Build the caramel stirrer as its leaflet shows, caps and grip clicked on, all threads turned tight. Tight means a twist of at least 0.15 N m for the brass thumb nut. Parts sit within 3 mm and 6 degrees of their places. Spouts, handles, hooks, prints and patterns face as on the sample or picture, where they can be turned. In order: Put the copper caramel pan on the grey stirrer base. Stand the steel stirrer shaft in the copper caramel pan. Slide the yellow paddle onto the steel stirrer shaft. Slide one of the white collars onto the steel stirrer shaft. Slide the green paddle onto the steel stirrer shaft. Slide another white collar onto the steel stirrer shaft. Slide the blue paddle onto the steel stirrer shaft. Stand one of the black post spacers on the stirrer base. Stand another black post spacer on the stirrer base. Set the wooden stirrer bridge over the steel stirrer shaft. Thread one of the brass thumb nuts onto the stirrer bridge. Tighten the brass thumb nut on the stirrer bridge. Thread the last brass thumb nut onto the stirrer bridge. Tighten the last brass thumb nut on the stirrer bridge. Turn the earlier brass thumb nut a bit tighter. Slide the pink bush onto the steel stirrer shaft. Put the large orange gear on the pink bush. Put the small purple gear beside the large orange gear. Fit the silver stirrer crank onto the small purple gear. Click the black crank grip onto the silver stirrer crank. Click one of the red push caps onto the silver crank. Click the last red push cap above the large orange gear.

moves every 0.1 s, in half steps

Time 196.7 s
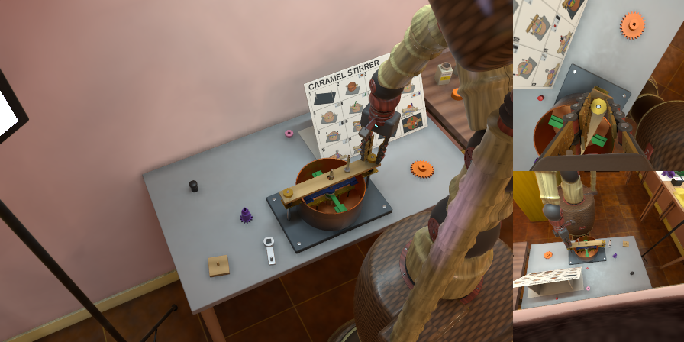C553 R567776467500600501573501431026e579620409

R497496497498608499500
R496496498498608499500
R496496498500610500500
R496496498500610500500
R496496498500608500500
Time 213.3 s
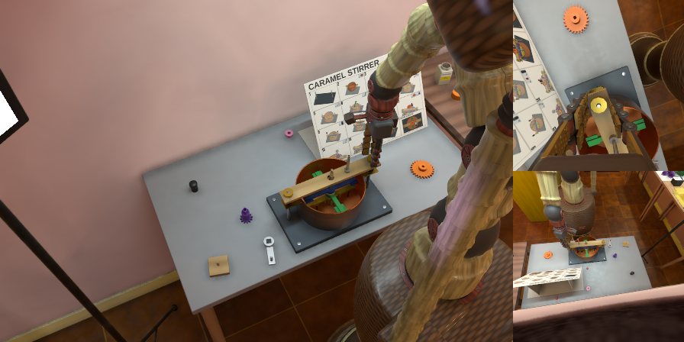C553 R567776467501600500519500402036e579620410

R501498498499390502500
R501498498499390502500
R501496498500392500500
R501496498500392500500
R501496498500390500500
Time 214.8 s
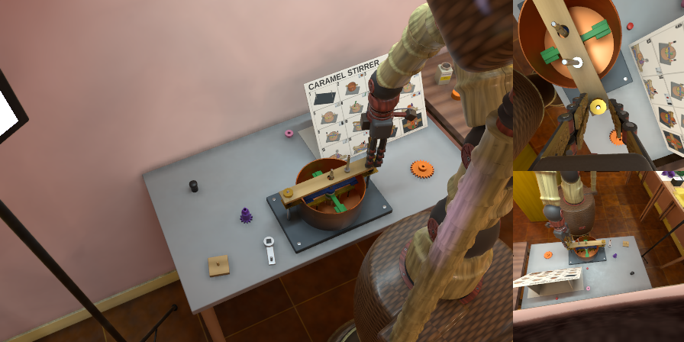C553 R566776467500600500498500600036e579620410

R501498498500414500500
R501496498500436500500
R501496498500466500500
hold
hold
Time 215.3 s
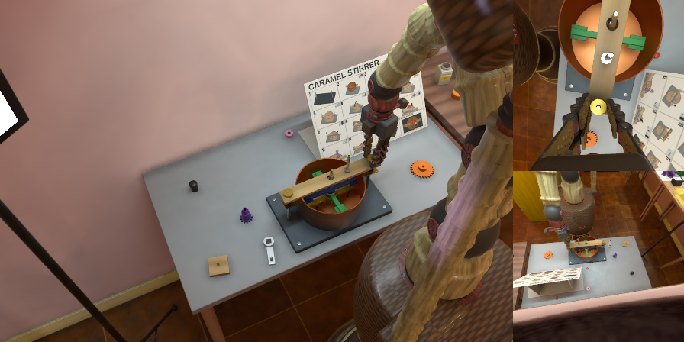C553 R567776467500600499442501582027e579620411

R500496500502500501500
R500496500502500501494
hold
hold
hold
hold
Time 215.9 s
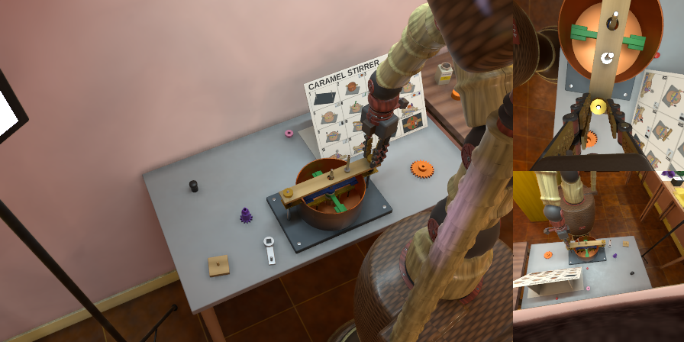C553 R567776467500600499442501582026e579620411

hold
R500496500502522501500
R500496500502550501500
R500496500502578501500
R500496500502598501500
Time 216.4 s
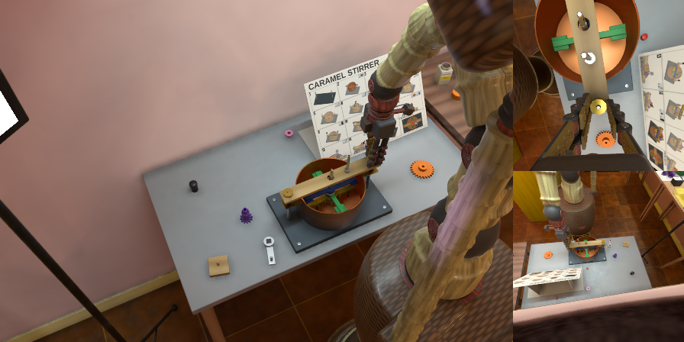C553 R567776467500600499482501598026e579620411

R501496498502608501500
R501496498502610501500
R501496498501610498500
R501496498501608498500
R499496497501608498500
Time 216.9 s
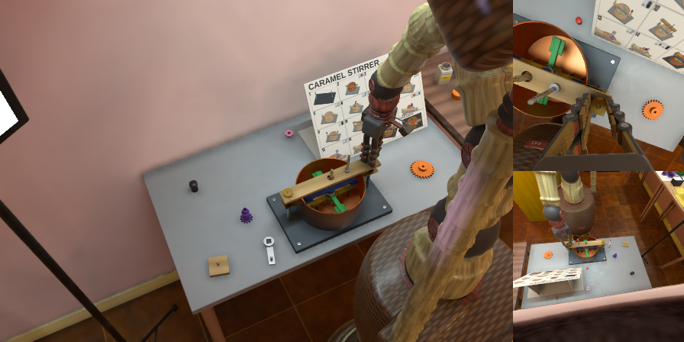C553 R567776467500600500567501574026e579620411

R500496496501610498500
R500496496501610498500
R500496496501608498500
R500496496501608498500
R497498497501610498500
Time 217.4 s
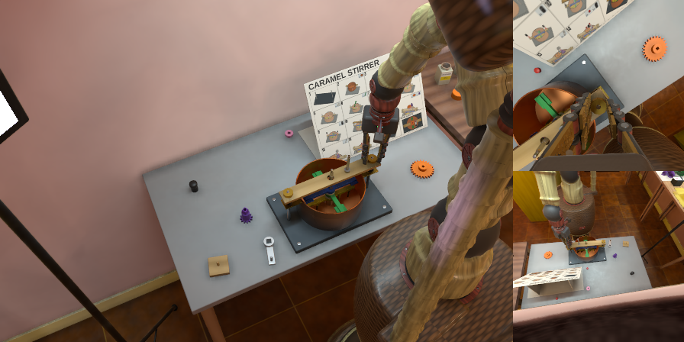C553 R567776467500600500596501471026e579620410

R497498497501610498500
R497498497500608500500
R497498497498608499500
R497498497498610499500
R496498498500610500500
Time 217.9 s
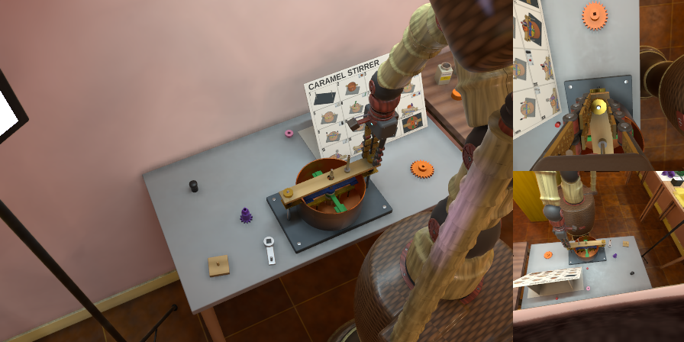C553 R567776467500600500525500403026e579620410

R496498498500610500500
R496498498500610500500
R496498498500608500500
R496498500500608500500
R496498500500606500510
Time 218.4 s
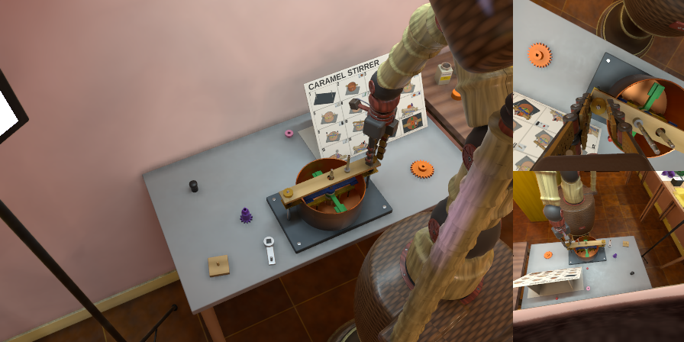C553 R567776467500600500431500428026e579620411

R496498500500586500500
R496498500500562500500
R497498501502534501500
hold
R499496497500500500500
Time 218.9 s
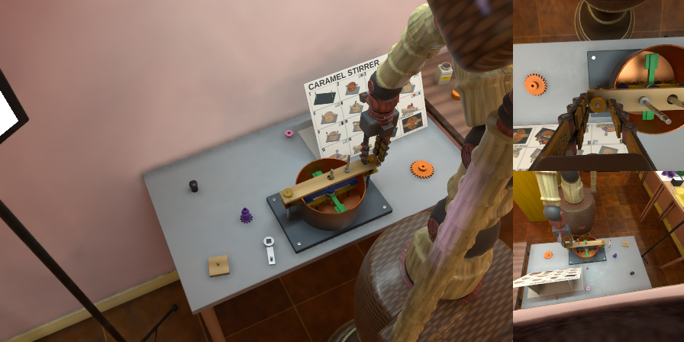C553 R566777467500600500408500460036e579620411

hold
hold
hold
R501498498
hold
hold
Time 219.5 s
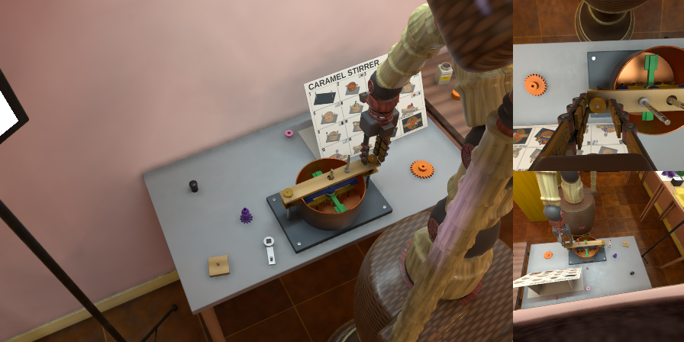C553 R566776467500600500409500460036e579620411

hold
R501498498500478500500
R501498498500452500500
R501496498500426500500
R501496498500404500500
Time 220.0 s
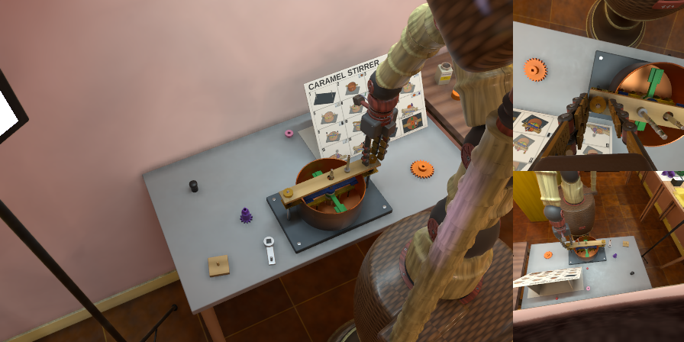C553 R566776467500600500421500439036e578620411

R502496496500394500500
R502498496499394502500
R501498498499394502500
R501498498500392500500
R501496498500392500500
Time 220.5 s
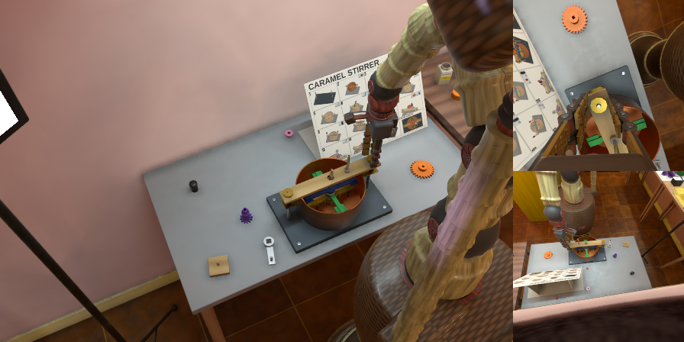C553 R566776467500600500517500401036e578620411

R501496498500392500500
R501498498499392502500
R501498498499394502500
R503498499500394500500
R501496498502392501500
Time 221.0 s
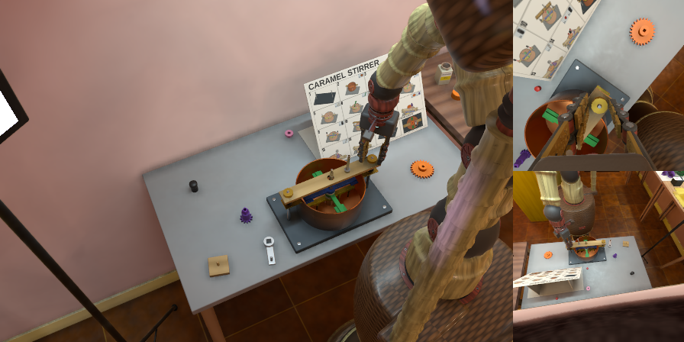C553 R566776467500600500588500452036e579620411

R501496498500392500500
R501496498500394500500
R501498498500394500500
R501498498500392500500
R501498498500392500500
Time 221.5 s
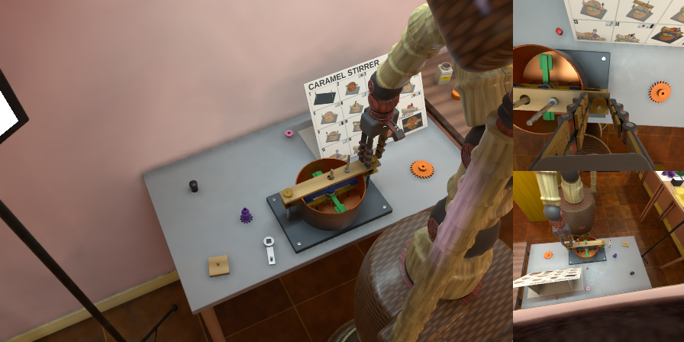C553 R567776467500600500587500549036e579620411

R501498498499392502500
R502498496499392502500
R501496498500394500500
R501496498502394501500
R501496498502396501464
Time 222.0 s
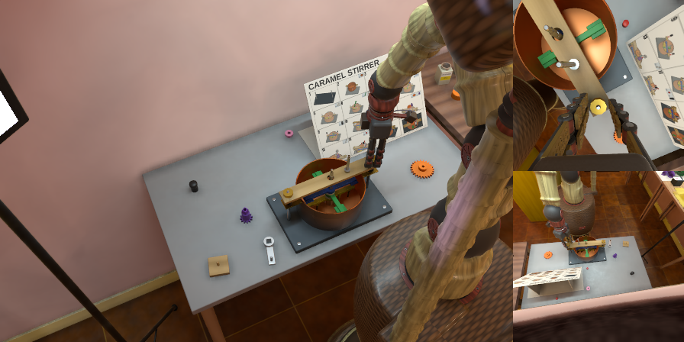C553 R566776467500600500495500600036e579620411

R502498496500416500500
R501498498500440500500
R500498500500468500500
R501496498
hold
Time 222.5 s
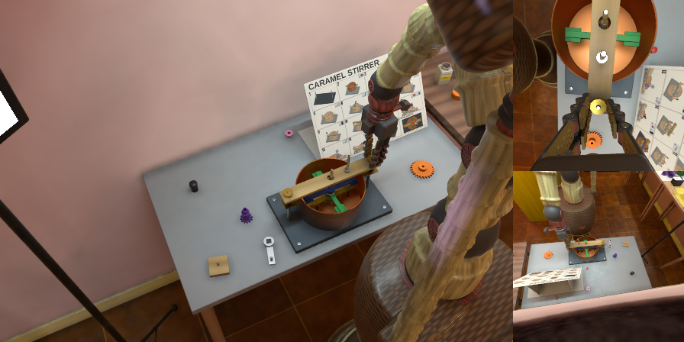C553 R567776467500600499450500587027e579620411

hold
hold
R500496500500520500500
R500496500500546500500
R501496498500574500500
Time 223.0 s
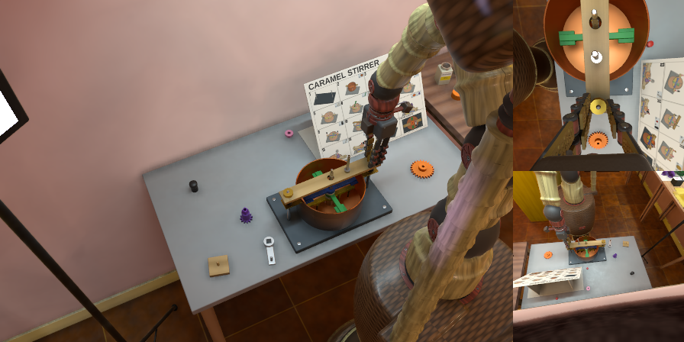C553 R567776467500600499465500594026e579620411

R501496498500596500500
R501496498500604500500
R501496498501606498500
R501496498501606498500
R499496497500606500500
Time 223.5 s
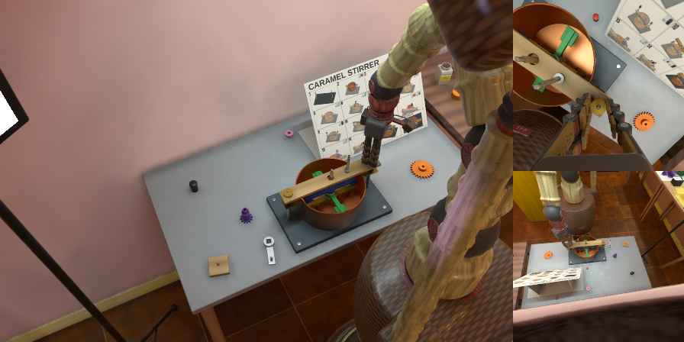C553 R567777467500600500547500588026e579620411

R499496497500606500500
R500496496501606498500
R500496496501606498500
R500496496501606498500
R497496497501606498500
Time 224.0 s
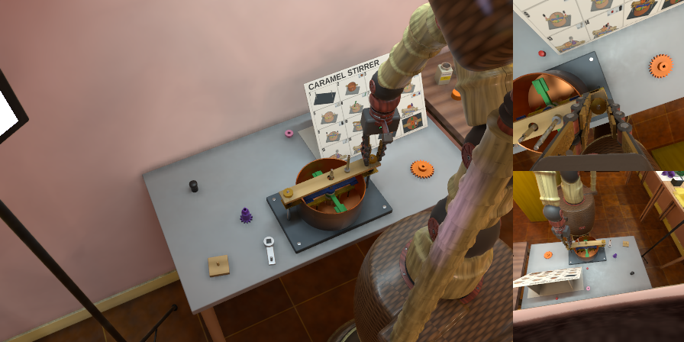C553 R567777467499600500600501509026e579620411

R497496497501606498500
R497496497498602499500
R497496497498596499500
R497496497498578499500
R497496497500560500500
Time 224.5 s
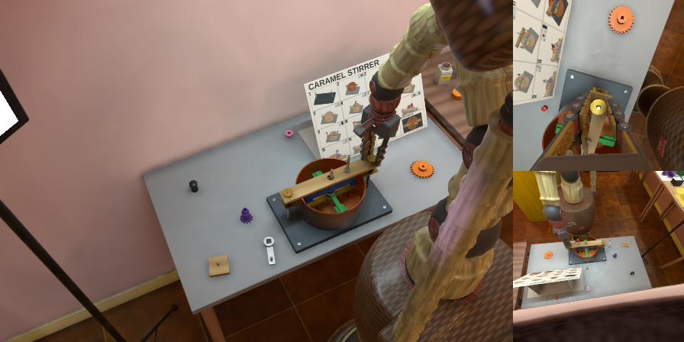C553 R567777467500600500562500422026e579620411

R496496498500548500500
R494496498498542499500
R494496498498542499500
R496496498500542500500
R496496498500540500500
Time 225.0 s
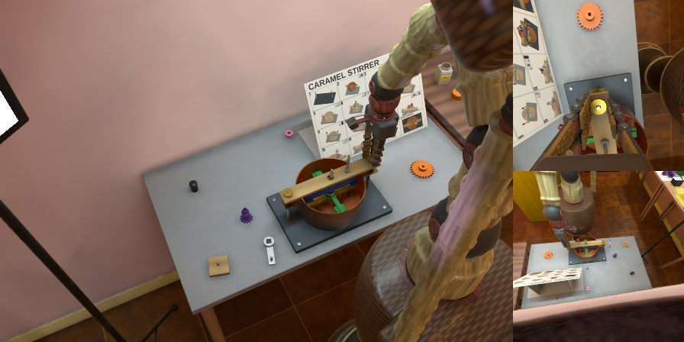C553 R567777467500600500528500404026e579620411

R496496498500540500500
R496496498500532500500
R496496498500524500500
hold
R496496498500504500500
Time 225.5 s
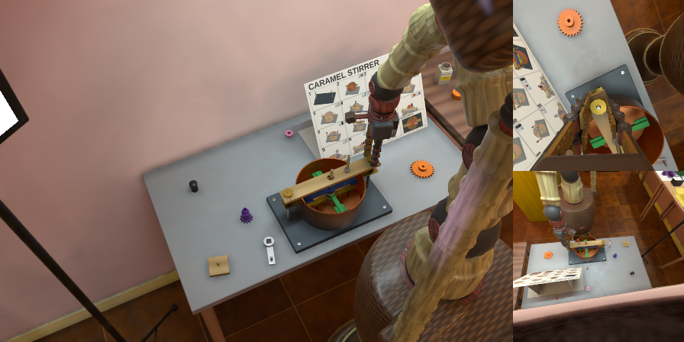C553 R567777467500600500500500400026e579620411

hold
hold
R496496498500508500500
R496496498500520500500
R496496498500530500500
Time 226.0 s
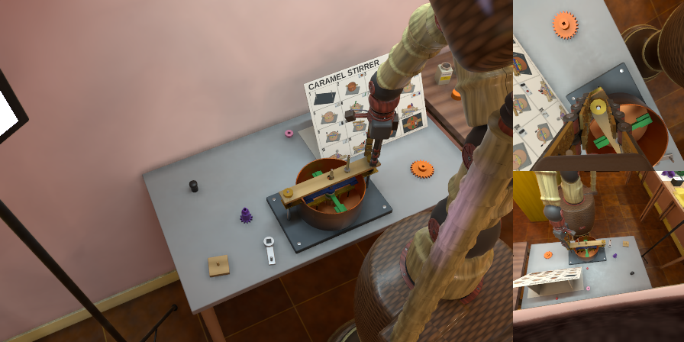C553 R567777467501600500489500401026e579620411

R496496500500536500500
R496496500500534500500
R496496500499526502500
R496496500499514502500
hold
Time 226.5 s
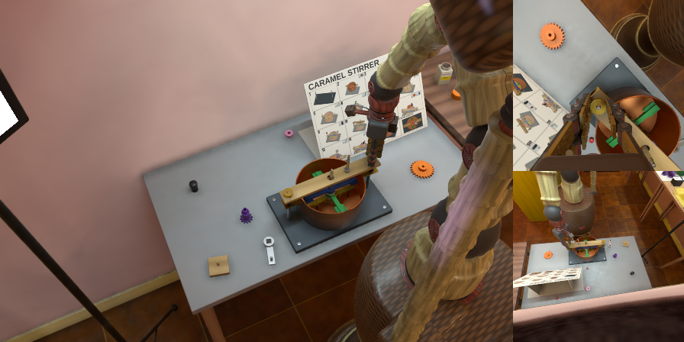C553 R567777467501600500468500405026e578620411

hold
R496496500501512503500
R496496500501524503500
R496496500501528503500
R496496500502526501500
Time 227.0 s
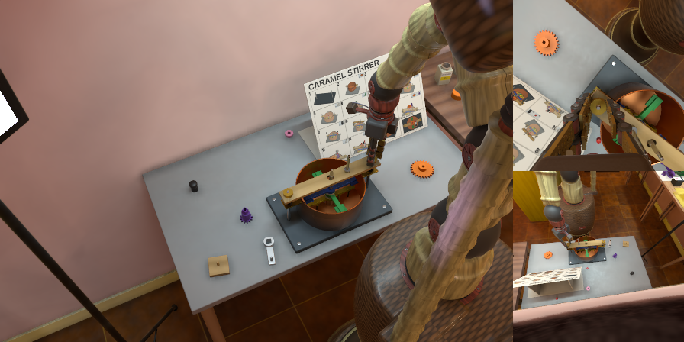C553 R567777467501600500454500411026e578620411

R496496500502516501500
hold
hold
R499496497500500500500
hold
hold
